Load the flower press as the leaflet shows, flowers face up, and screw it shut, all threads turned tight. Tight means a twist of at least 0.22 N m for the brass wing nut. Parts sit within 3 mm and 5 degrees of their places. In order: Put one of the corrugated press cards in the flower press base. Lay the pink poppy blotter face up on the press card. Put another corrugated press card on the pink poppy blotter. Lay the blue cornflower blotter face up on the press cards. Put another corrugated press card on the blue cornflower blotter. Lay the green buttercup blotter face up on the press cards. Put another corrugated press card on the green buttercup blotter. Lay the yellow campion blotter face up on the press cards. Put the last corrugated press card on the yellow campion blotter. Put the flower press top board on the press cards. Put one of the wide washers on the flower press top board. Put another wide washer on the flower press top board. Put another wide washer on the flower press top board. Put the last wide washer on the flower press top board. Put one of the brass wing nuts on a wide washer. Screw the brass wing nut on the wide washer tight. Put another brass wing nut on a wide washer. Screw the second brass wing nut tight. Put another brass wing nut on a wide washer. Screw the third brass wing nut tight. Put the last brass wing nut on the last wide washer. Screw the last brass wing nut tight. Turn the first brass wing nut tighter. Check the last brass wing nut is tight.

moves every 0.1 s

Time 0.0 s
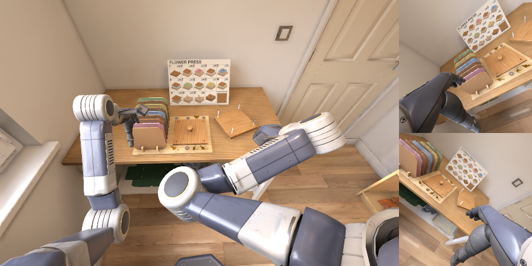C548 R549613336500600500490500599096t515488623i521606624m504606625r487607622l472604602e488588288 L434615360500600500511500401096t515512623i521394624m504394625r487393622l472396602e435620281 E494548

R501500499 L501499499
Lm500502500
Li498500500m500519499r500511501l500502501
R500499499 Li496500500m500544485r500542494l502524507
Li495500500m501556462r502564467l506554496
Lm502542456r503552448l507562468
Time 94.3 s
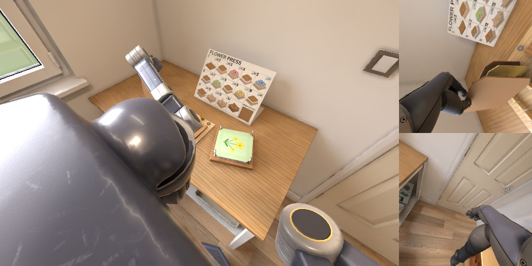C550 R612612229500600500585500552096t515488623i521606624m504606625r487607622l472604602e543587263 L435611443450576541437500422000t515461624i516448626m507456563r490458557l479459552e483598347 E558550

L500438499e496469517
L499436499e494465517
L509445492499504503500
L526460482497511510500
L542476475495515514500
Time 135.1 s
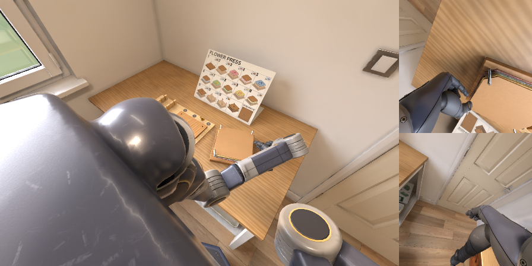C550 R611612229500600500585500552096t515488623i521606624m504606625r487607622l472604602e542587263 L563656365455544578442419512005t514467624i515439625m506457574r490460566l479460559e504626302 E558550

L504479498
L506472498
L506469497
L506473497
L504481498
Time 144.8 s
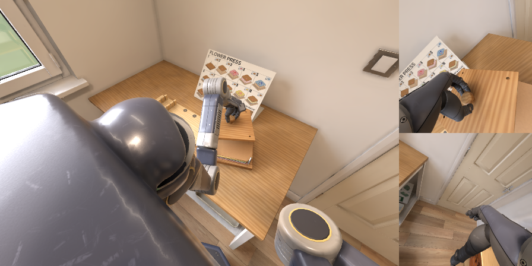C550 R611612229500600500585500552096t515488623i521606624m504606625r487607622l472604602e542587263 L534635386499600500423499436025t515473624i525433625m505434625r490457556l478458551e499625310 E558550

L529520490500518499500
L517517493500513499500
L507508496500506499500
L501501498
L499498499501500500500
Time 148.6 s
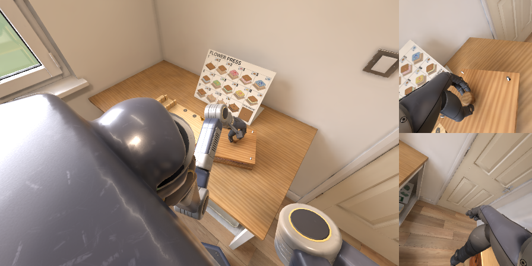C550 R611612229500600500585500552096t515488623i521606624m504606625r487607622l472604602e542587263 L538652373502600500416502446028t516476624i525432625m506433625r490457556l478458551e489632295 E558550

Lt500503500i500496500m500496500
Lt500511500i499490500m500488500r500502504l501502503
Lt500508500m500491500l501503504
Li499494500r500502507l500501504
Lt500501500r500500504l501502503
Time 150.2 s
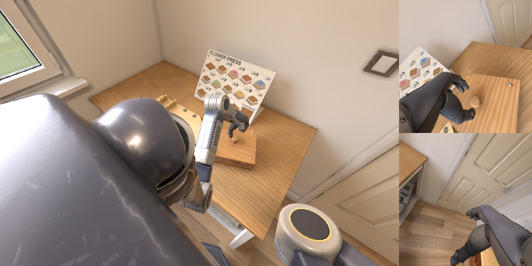C550 R611612229500600500585500552096t515488623i521606624m504606625r487607622l472604602e542587263 L538641373502600500416502446048t515485624i524421625m507422625r490460566l478461559e493630299 E558550

hold
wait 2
Lt500501500i500499500m500501500
Lt500506501i498492501m499510497
Lt499516501i495482501m498528479
Lt500523500i494480500m499533459
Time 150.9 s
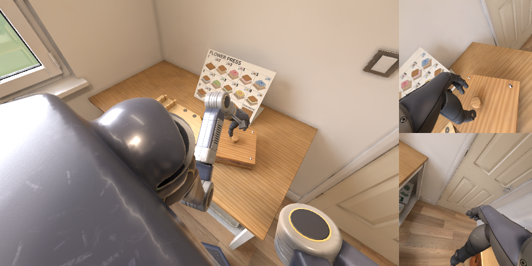C550 R611612229500600500585500552096t515488623i521606624m504606625r487607622l472604602e542587263 L538639373502600500416502446053t515491625i522413627m505434620r490460566l478461559e493630300 E558550

Lt500521498i494484498m501523460
Li495490497m501508471
Lm501502490
Lm500500495
Lm500499497
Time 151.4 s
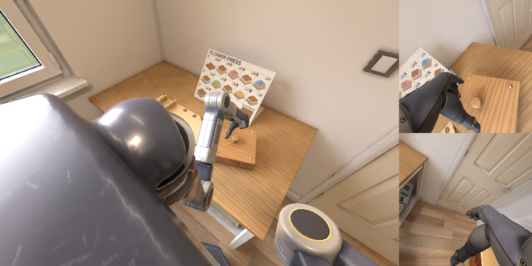C550 R611612229500600500585500552096t515488623i521606624m504606625r487607622l472604602e542587263 L538639373502600500416502446071t515512623i515395624m506457577r490460566l478461559e493630300 E558550

L492500500t500493501i500508501m500499497
L480503501500498500500t500485501i500511501
L465506502500496500500t500485500i500512501
L452509504500495500500t500488495i500513492
L444510505500495500500t500490488i500514486
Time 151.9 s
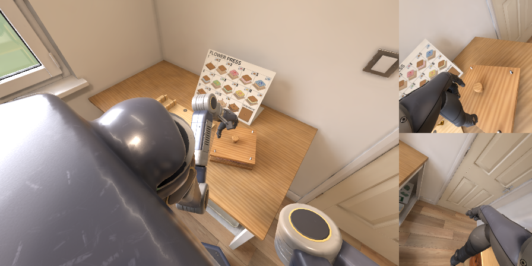C550 R611612229500600500585500552096t515488623i521606624m504606625r487607622l472604602e542587263 L523642374502600500419502442048t515496623i515410624m506456574r490460566l478461559e489631297 E558550

L441511504500494501500t501489484i501513484
L440512504500494501500t501490487i502510489
L440512505500494501500t500492494i500502499
L440512505500494501500i500502500m500500499r500500499
L440511505500494501500t500496499i500504499m500501500r500500501
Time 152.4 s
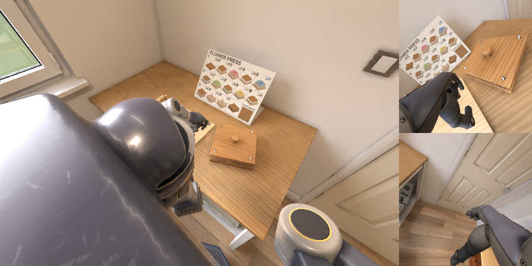C550 R611612229500600500585500552096t515488623i521606624m504606625r487607622l472604602e542587263 L490649378501600500426501433027t516481608i516424610m506456574r490460566l478461559e485632297 E558550

L440511505500494501500i501505496m500500499r500500499
L440511504500494501500t501488496i502513494m500500497r500499498l501499498
L442511504500494501500t500500499i500502499m500500501r500500501l501500500
L446510504500494501500t501496498i501506499m500500499r500500499l500500499
L455508503500495501500t500504501i499495503m500500502r500500502l500500502
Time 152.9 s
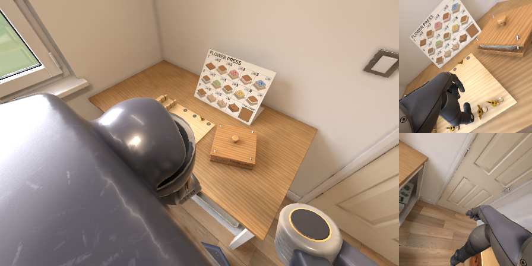C550 R612612229500600500585500552096t515488623i521606624m504606625r487607622l472604602e542587263 L458656381501600500434500425016t516476606i517432606m506457573r490460565l479461559e482629308 E558550

L467505502500496501500l500500501
L481502501r500500501
L492500499
L498499499i500499500
hold
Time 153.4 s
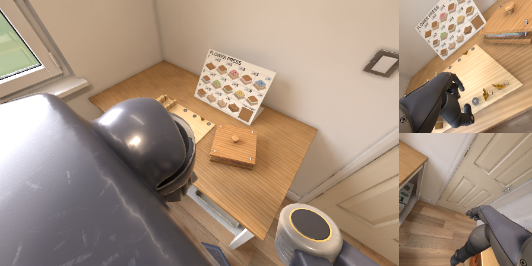C550 R612612229500600500585500552096t515488623i521606624m504606625r487607622l472604602e542587263 L448658382500600500437500423020t516477606i517429608m506457574r490460566l479461560e479628312 E558550

hold
hold
L500509500
L500520501
L500524501500500499500
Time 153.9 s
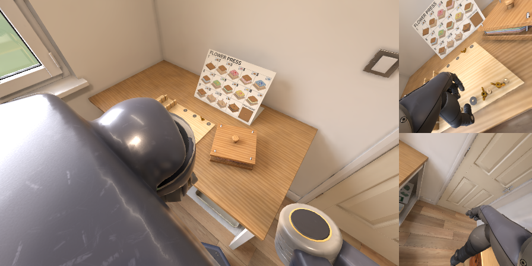C550 R612612229500600500585500552096t515488623i521606624m504606625r487607622l472604602e542587263 L449663383500600500437500423020t516477606i517428608m506457574r490460566l479461560e479628311 E558550

L499523502
L499519501
L500513499
L500510499
L500509499
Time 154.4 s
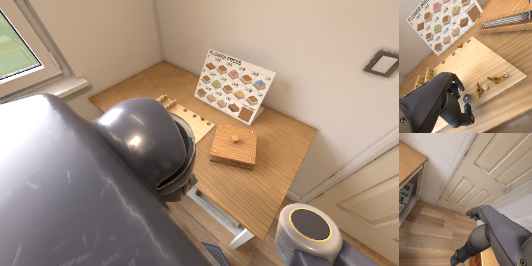C550 R612612229500600500585500552096t515488623i521606624m504606625r487607622l472604602e542587263 L448672384500600500437500423020t516477606i517428608m506457574r490460566l479461560e479629310 E558550

hold
hold
L499499499
hold
Lt501496500i501504500
Lt501495500i501505500
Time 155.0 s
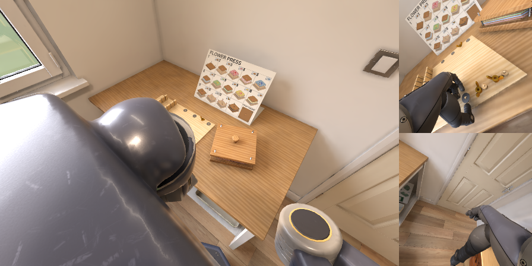C550 R612612229500600500585500552096t515488623i521606624m504606625r487607622l472604602e542587263 L448673383500600500437500423018t517476606i517430608m506457574r490460566l479461560e479629310 E558550

hold
Li500505500
Li500505500
Lt500499500i500505500
Lt500498500i500505500
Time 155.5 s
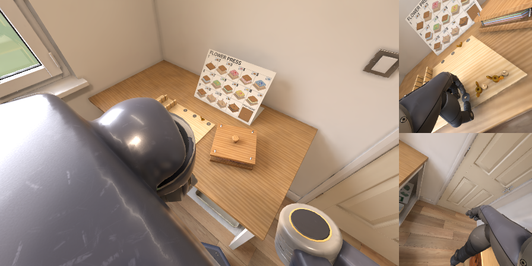C550 R612612229500600500585500552096t515488623i521606624m504606625r487607622l472604602e542587263 L448673384500600500437500423011t517472606i518437608m506457574r490460566l479461560e479629310 E558550

Lt500501500i500501500
Lt500498499i500502498m500500499r500500499l500500499
Lt500497499i501503498m500500497r500500497l501500497
hold
Lt500497499i500504499m500500497r500500497
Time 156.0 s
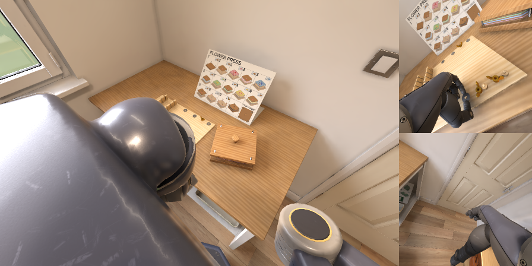C550 R612612229500600500585500552096t515488623i521606624m504606625r487607622l472604602e542587263 L448673384500600500437500423009t517471606i518438608m506457571r490460563l479461557e479629310 E558550

Li500504499m500500497r500500497l501500497
Lm500500497
Lm500500497r500500497
L500500499m500500497r500499497l500499498
L500496499
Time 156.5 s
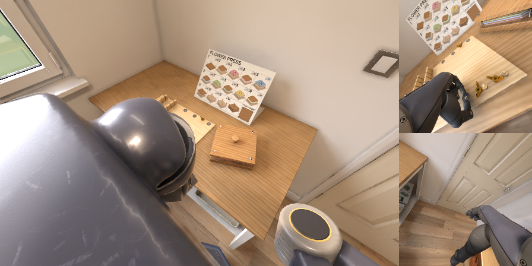C550 R612612229500600500585500552096t515488623i521606624m504606625r487607622l472604602e542587263 L448673384500600500437500423008t518470606i518438608m506456567r490459559l479460553e479629310 E558550

L500492499m500499498
L500486499e503499504
L501480499m500499499r499499499l500499499
L507472496500502500500
L516466492500505500500
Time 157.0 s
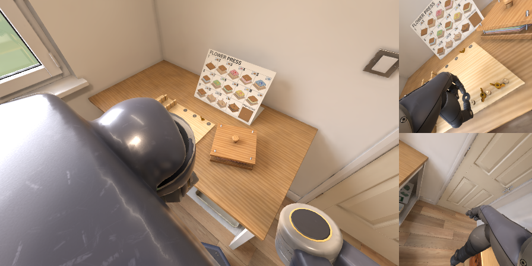C550 R612612229500600500585500552096t515488623i521606624m504606625r487607622l472604602e542587263 L451662383500600500435500424009t518470606i518437608m506455565r490458558l479459552e480628311 E558550

L535472486500512500500
L551482480500517500500
L558486476500519500500
L559486476500520499500
L558486477499520499500
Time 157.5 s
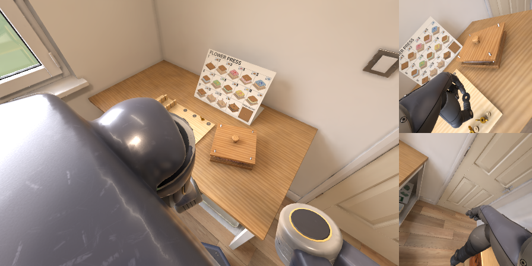C550 R612612229500600500585500552096t515488623i521606624m504606625r487607622l472604602e542587263 L479652372500600501414500449009t518470606i518437608m506455565r490458558l478459552e484631300 E558550

L558486477499519499500
L558486477500519499500
L557487477500519499500
L551489479500517499500
L541493483500514500500
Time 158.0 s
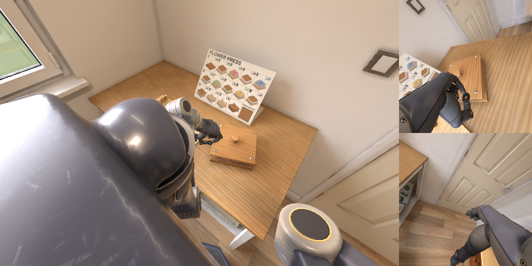C550 R611612229500600500585500552096t515488623i521606624m504606625r487607622l472604602e542587263 L509646360500600500402500481009t518470606i518437608m506455565r490458558l478459552e485632294 E558550

L525503491500509500500
L511512498
L502511501
L499503500500500499500
hold
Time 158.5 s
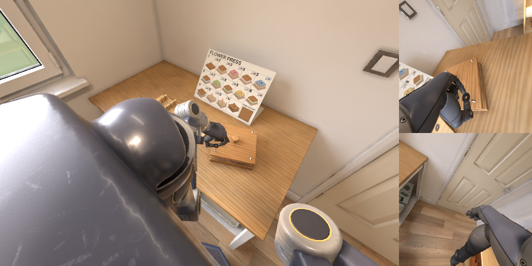C550 R611612229500600500585500552096t515488623i521606624m504606625r487607622l472604602e542587263 L514649359500600500401500487009t518470606i518437608m506455565r490458558l478459552e484633292 E558550

L500500499
hold
L500501499
L499508499
L499515499
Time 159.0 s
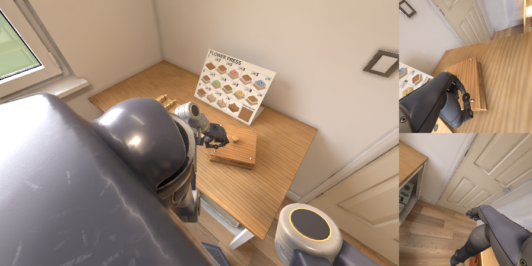C550 R611612229500600500585500552096t515488623i521606624m504606625r487607622l472604602e542587263 L514652359500600500401500487009t518470606i518437608m506455565r490458558l478459552e484633291 E558550

L499516499
L499513499
L499509499
L500507499
L500506499
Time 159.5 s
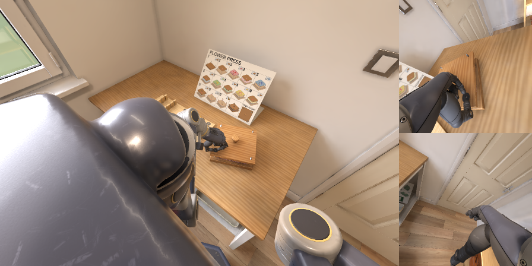C550 R611612229500600500585500552096t515488623i521606624m504606625r487607622l472604602e542587263 L514658359500600500401500487009t518470606i518437608m506455565r490458558l478459552e483633289 E558550

L500506499
hold
hold
hold
Lt500499499i501504498
Li500501500
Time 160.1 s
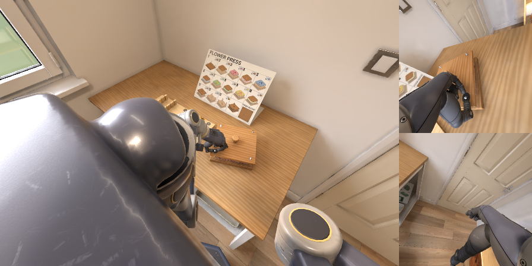C550 R611612229500600500585500552096t515488623i521606624m504606625r487607622l472604602e542587263 L514660359500600500401500487009t518470606i518437608m506455565r490458558l478459552e482633288 E558550

Lt500501500i500499500
Lt500503500i500498500
Lt500504501i500496500
Lt499505500i499493500m500501503r500500502l500500502
Lm500501505l500501504
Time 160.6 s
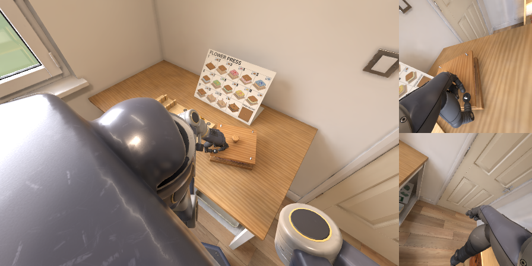C550 R611612229500600500585500552096t515488623i521606624m504606625r487607622l472604602e542587263 L514660359500600500401500487016t517475607i517432608m506456566r490458559l478459553e482633288 E558550

Lm500500506r500501506l500501503
Li500498499m500500506
Lr500501505l500500502
Li500500499r500500502
Li500501500m500500501r500500502
Lm500500501l501500502
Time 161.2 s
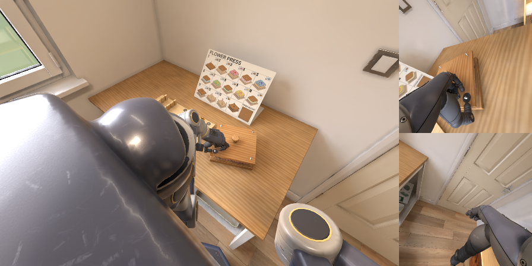C550 R611612229500600500585500552096t515488623i521606624m504606625r487607622l472604602e542587263 L514660359500600500401500487018t517476606i517430607m506456574r490460565l478460557e482633288 E558550

L499497499
L499486499
L499473500500499500500t500502500i500498500
L497462506500494500500l500501501
L493457514500487500500
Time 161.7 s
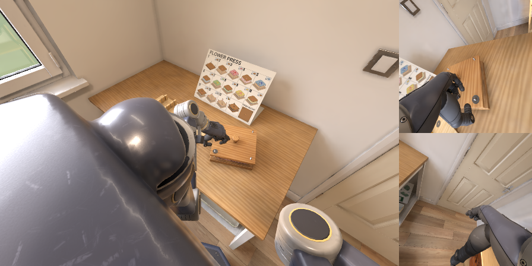C550 R611612229500600500585500552096t515488623i521606624m504606625r487607622l472604602e542587263 L513647362500600500402500480020t517478606i517429607m506456574r490460566l478461559e484633293 E558550

L486464528500479500500
L479475541500473500500
L475485549500472500500
L475492553500474500500
L474497554500476500500
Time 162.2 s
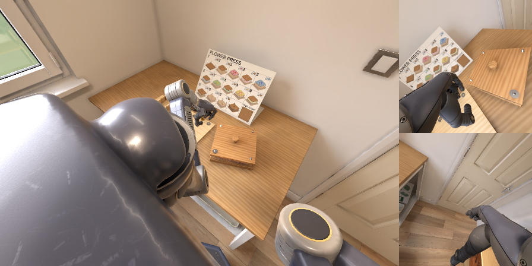C550 R611612229500600500585500552096t515488623i521606624m504606625r487607622l472604602e542587263 L501637387501600499423500436021t517478606i517428607m506456574r490460566l478461559e490628309 E558550

L474501554501477501500
L474506553501477501500
L474509553501478501500
L474513552501478501500
L475516552502477501500e502483524
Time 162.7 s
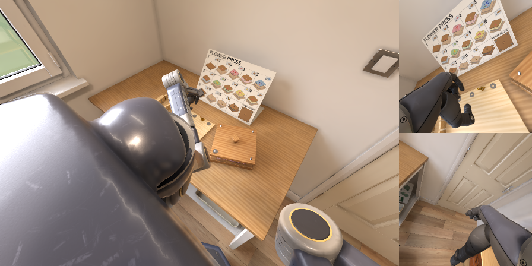C550 R611612229500600500585500552096t515488623i521606624m504606625r487607622l472604602e542587263 L487642417500600499457499410021t517478606i517428607m506456574r490460566l478461559e491619325 E558550

L476520551502476501500
L477523548501476501500
L479527542501475501500
L483529535502476501500
L489525524502481501500
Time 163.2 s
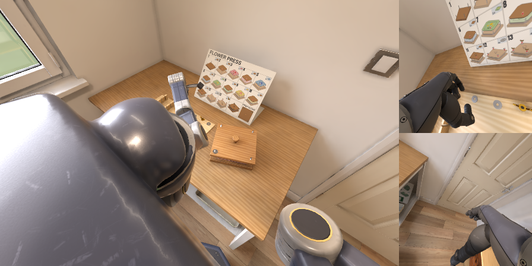C550 R611612229500600500585500552096t515488623i521606624m504606625r487607622l472604602e542587263 L476655440500600499501499400021t517478606i517428607m506456574r490460566l478461559e489609338 E558550

L493519514502487501500
L497510506501493500500
hold
hold
L501500497501500501500
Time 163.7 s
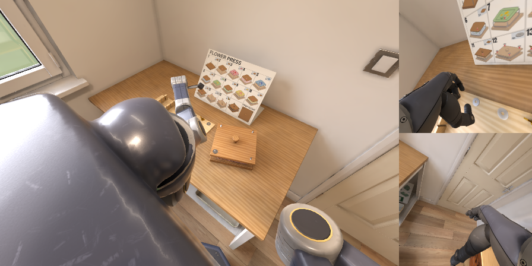C550 R611612229500600500585500552096t515488623i521606624m504606625r487607622l472604602e542587263 L475659443500600500510500400021t517478606i517428607m506456574r490460566l478461559e488606341 E558550

hold
hold
L498509500
L497519500
L498523499
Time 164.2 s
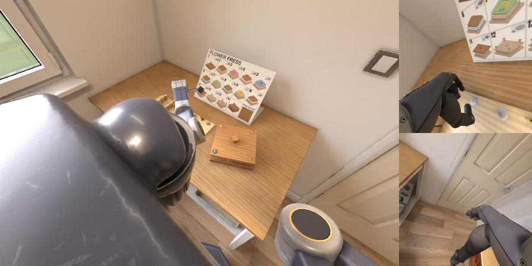C550 R611612229500600500585500552096t515488623i521606624m504606625r487607622l472604602e542587263 L474665444500600500510500400021t517478606i517428607m506456574r490460566l478461559e487606341 E558550

L498522499500500499500
L498518499
L499512499
L500510498
L500508498
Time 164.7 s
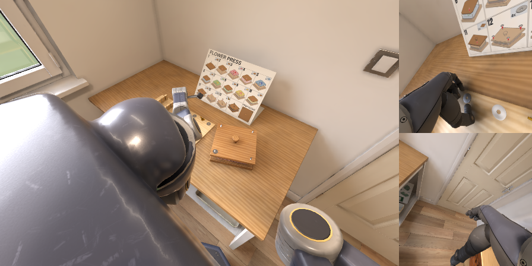C550 R611612229500600500585500552096t515488623i521606624m504606625r487607622l472604602e542587263 L474674444500600500510500400021t517478606i517428607m506456574r490460566l478461559e484605342 E558550

L500504498
hold
hold
Lt500495500i500504501
hold
Li500504501
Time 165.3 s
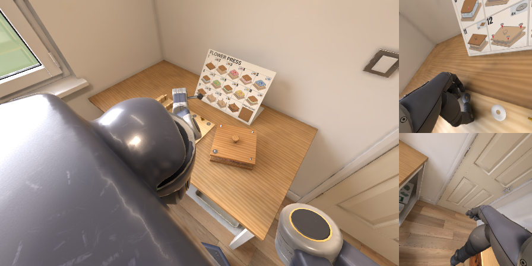C550 R611612229500600500585500552096t515488623i521606624m504606625r487607622l472604602e542587263 L474675444500600500510500401015t517474606i517432607m506456574r490460566l478461559e483605343 E558550

Lt501498500i501505500
Lt501499500
Lt500498500i500505500
Lt500497500i500504500
Lt500497500i500504501
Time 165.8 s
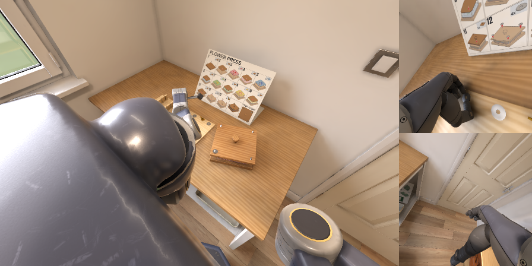C550 R611612229500600500585500552096t515488623i521606624m504606625r487607622l472604602e542587263 L474675444501600500510500401009t517471606i518437607m506456574r490460566l478461559e483605343 E558550

Lt500497500i500504501
Lt500499499i500501499
Lt501497498i501503498m500500497r500500497l501499498
hold
Lt501496499i501505499m500500497l501499497
Lt500497499m500500497r500500497l501500498
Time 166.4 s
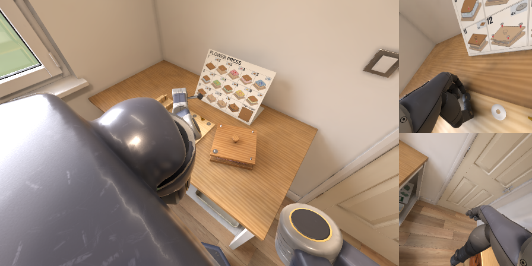C550 R611612229500600500585500552096t515488623i521606624m504606625r487607622l472604602e542587263 L474675444500600500510500401009t518470606i518437607m506456571r490460563l479460557e483605343 E558550

Lm500500497l500500498
hold
Lm500500497r500500497l500500498
L500499498
L500495498m500500497r500499497l501499498
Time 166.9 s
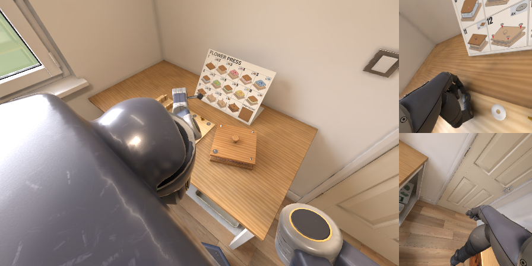C550 R611612229500600500585500552096t515488623i521606624m504606625r487607622l472604602e542587263 L474674444500600500510500400009t518470607i518438608m506456567r490460559l478460554e483605342 E558550

L500489498
L500482499
L502472497
L506461495500501500500m500499499r500499499l500500499
L517456488500503500500
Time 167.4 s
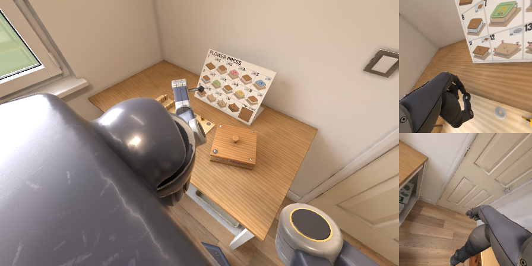C550 R612612229500600500585500552096t515488623i521606624m504606625r487607622l472604602e542587263 L476660442500600501509500400009t518470607i518438608m506456565r490459558l479459552e488607340 E558550

L531457479500505501500
L542463472499506500500
L548469468499506500500
L550475466500506500500e524511477
L552479466500506500500e522510477
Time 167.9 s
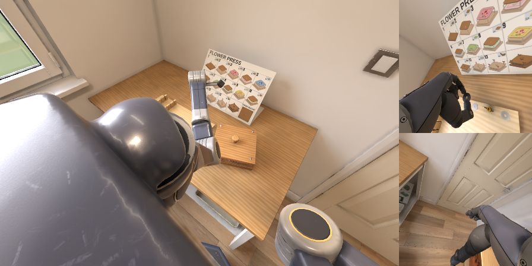C550 R611612229500600500585500552096t515488623i521606624m504606625r487607622l472604602e542587263 L500643427500600501498501400009t518470607i518438608m506455564r490458557l479459552e500615328 E558550

L552483465499505500500
L553486465499505500500
L554488465499505500500
L554491465499505500500
L554494464500505500500
